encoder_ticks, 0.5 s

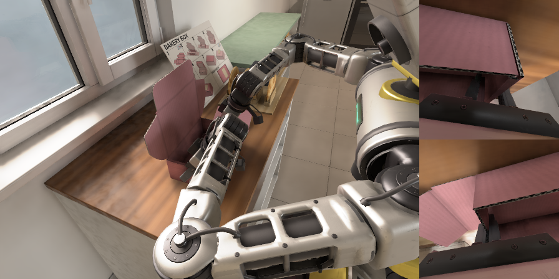R joints 89 38 -95 115 62 -79 79, 468 -113 35, 42 1 -91, -2 100 0, 3. L joints 78 35 -86 119 44 -94 80, 473 116 43, 58 11 -81, -2 99 12, 34. Torso joints 282. Base. Camera 199 489 525, 37 -69 -63, -90 -43 -5
3058,2483,968,3357,2754,1144,2946,3,2933,2446,1072,3402,2544,974,2962,34,282,0,0,2048

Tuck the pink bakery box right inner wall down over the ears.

3119,2535,1029,3385,2881,1079,2890,26,2922,2503,1086,3443,2552,1035,2996,0,282,0,0,2048
